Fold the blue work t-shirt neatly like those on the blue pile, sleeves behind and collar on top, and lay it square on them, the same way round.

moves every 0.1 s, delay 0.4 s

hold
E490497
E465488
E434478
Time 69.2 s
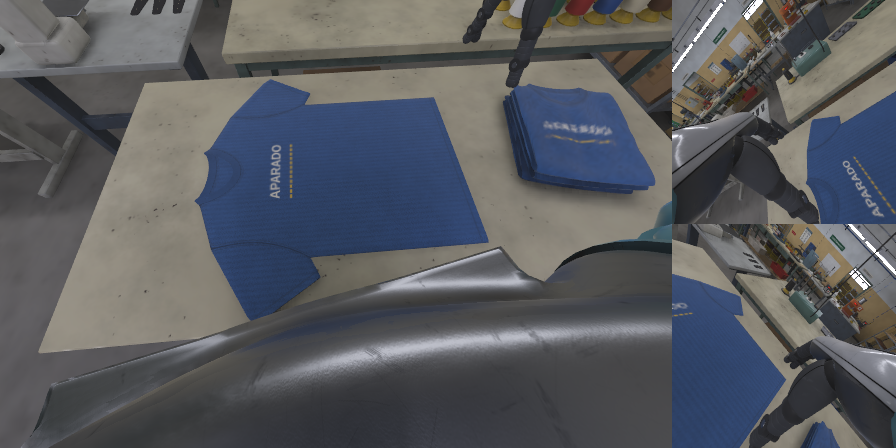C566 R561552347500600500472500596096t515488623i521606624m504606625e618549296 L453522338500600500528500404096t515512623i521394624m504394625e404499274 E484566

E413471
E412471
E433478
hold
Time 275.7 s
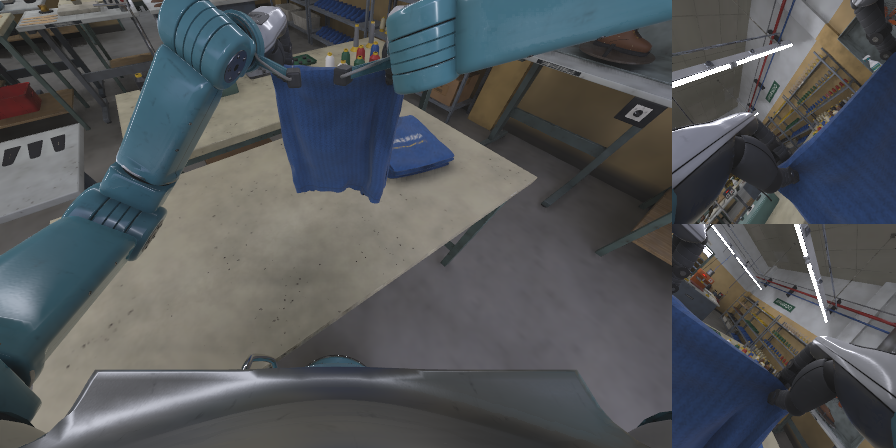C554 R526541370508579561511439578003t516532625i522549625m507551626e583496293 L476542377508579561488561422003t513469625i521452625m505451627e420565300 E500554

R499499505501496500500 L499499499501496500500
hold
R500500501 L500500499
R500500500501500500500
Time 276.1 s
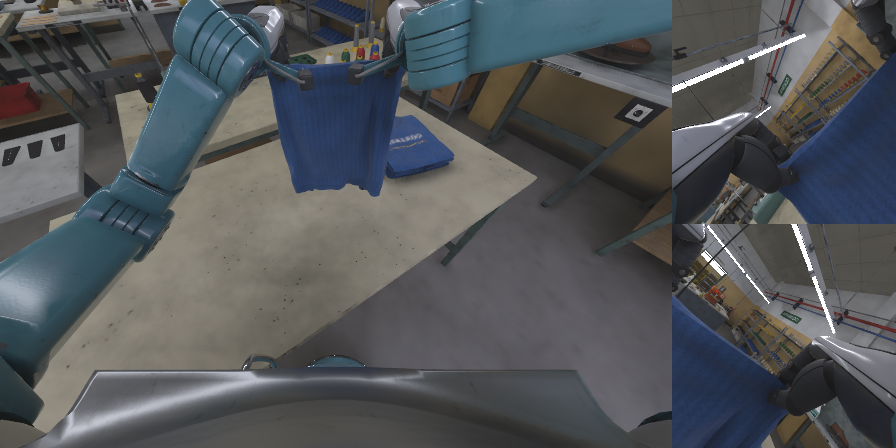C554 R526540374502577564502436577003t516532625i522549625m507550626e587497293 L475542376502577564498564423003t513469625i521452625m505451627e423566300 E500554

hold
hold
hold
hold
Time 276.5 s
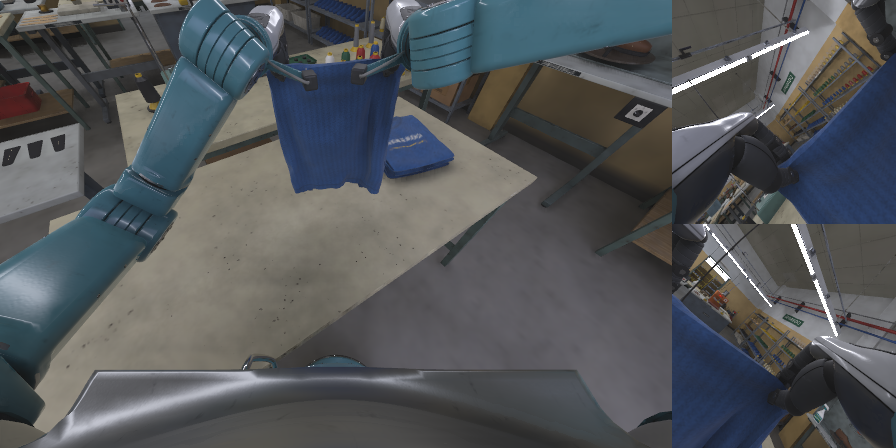C554 R525540376500577564500436577003t516532625i522549625m507550626e588498293 L475541375500577564500564423003t513469625i521452625m505451627e424567300 E500554

hold
hold
hold
hold
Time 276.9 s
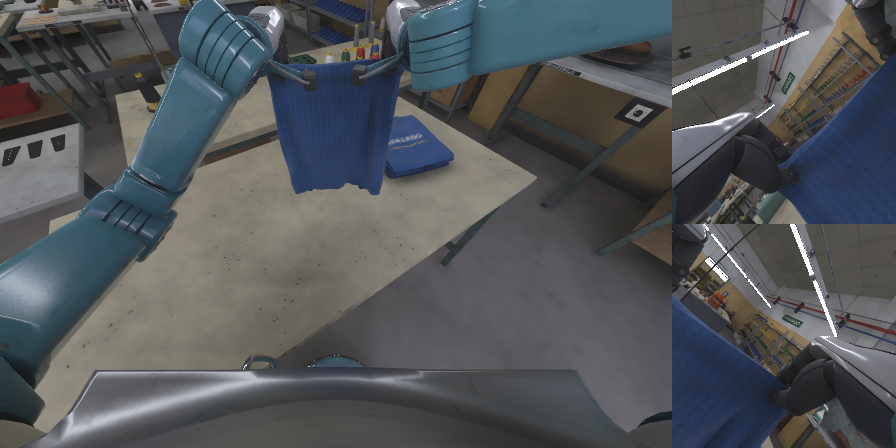C554 R525540375500576565500435576003t516532625i522549625m507550626e588498293 L475541375500577564500564423003t513469625i521452625m505451627e424567300 E500554

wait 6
B500499500
B502496502
B505491504
B508485506
B512479507
B515474510
B518468512
B520463514
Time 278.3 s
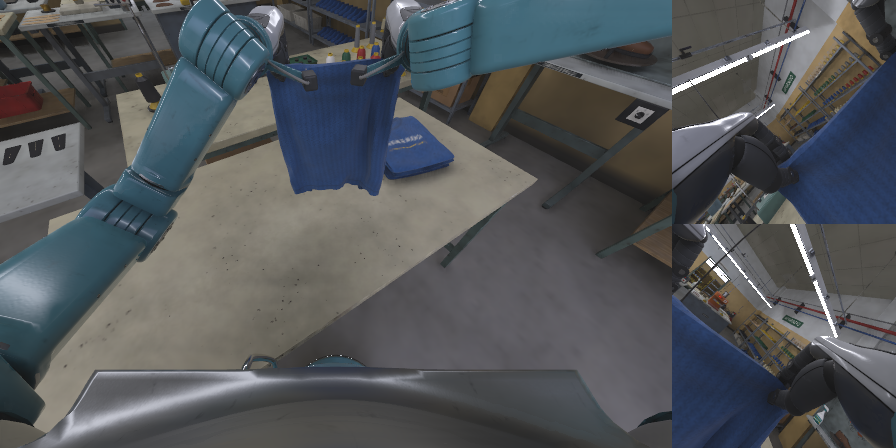C554 R525540375501576565500435576003t516532625i522549625m507550626e588498293 L475541375500577564500564423003t513469625i521452625m505451627e423567300 E500554

B523459516
B525455517
B527451518
B530448520
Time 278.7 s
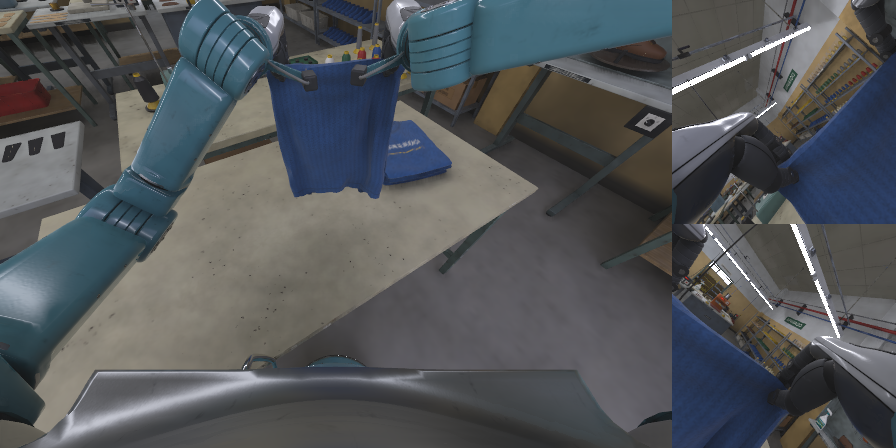C554 R525540375501576565500435576003t516532625i522549625m507550626e587498292 L475541375500577564500564423003t512469625i521452625m505451627e422567299 E500554

B532446522
B532443522
B533441522
B534440523
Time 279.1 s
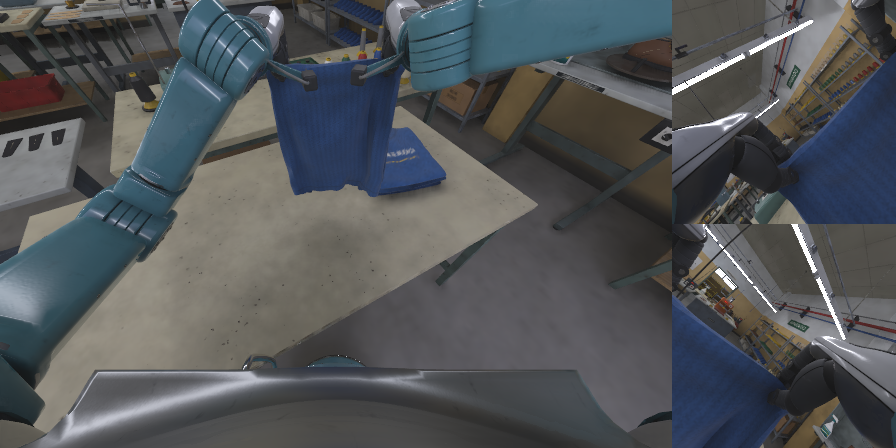C554 R525540375501576565500435576003t516532625i522549625m507550626e586498291 L475541375500577564500564423003t512469625i521452625m505451627e421567299 E500554

B535440524
B535439524
B534440523
B533441522
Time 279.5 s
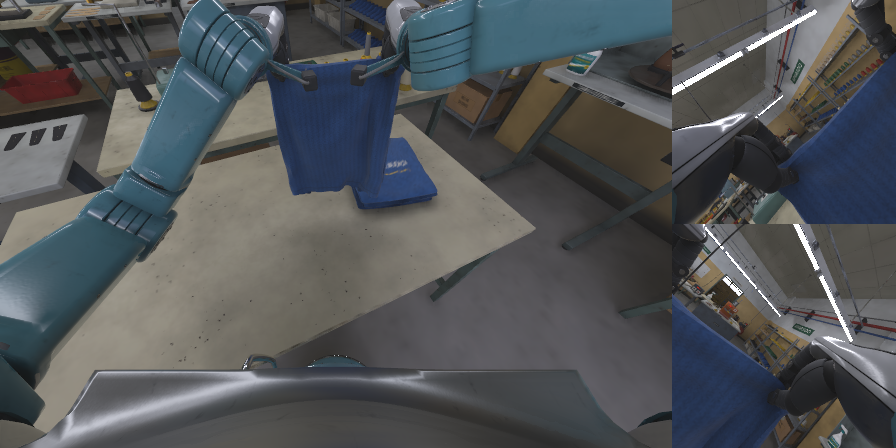C554 R525540376501576565500435576003t516532625i522549625m507550626e585498291 L475541375500577564500564423003t512469625i521453625m505451627e421567299 E500554

B533443522
B532445521
B530447520
B528450519
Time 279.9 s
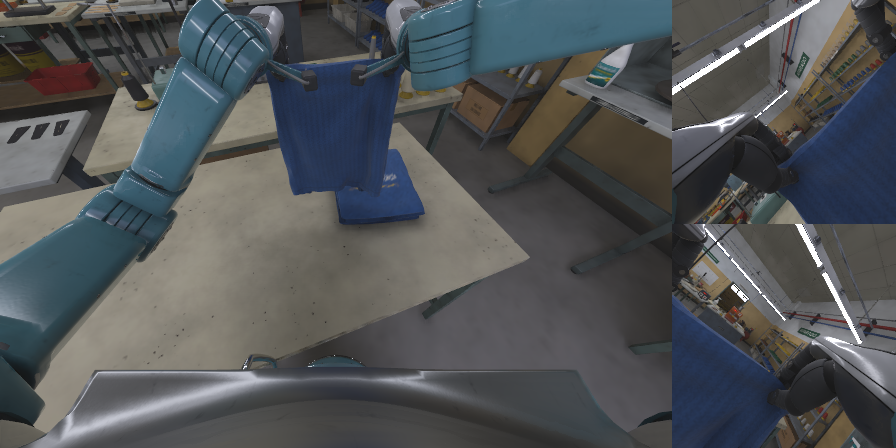C554 R525540375501576564500436576003t516532625i522549625m507550626e585498291 L475541375500577564500564423003t512469624i521453625m505451627e421567299 E500554

B525454518
B523459516
B521463514
B518468513
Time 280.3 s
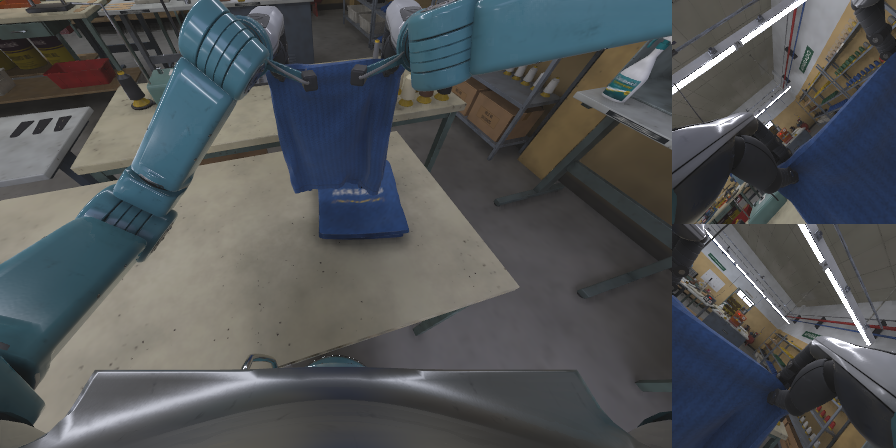C554 R525540375501576564500436576003t516532625i522549625m507550626e585498291 L475542375500577564500564423003t512469624i521453625m505451627e421567299 E500554

B515473511
B512478508
B509483506
B506489504
